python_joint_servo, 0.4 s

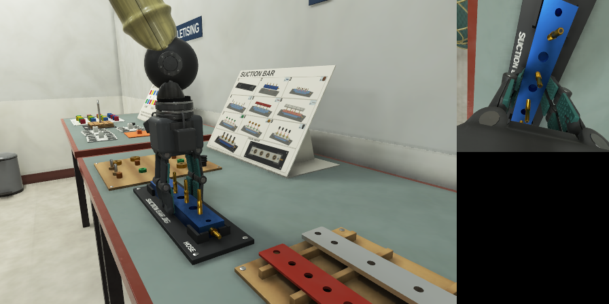R joints 139 -13 -7 117 34 -26 67, 651 -208 812, 1 0 -100, 100 -10 1, 42. Torso joints 552. Camera 422 -679 1019, 57 79 -24, 81 -59 -2
arm.servo_j([2.429, -0.221, -0.125, 2.050, 0.593, -0.451, 1.174])
arm.gripper.move(0.042)
torso.move(0.552)

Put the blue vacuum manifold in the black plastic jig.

arm.servo_j([2.431, -0.221, -0.126, 2.051, 0.592, -0.452, 1.173])
arm.gripper.move(0.032)
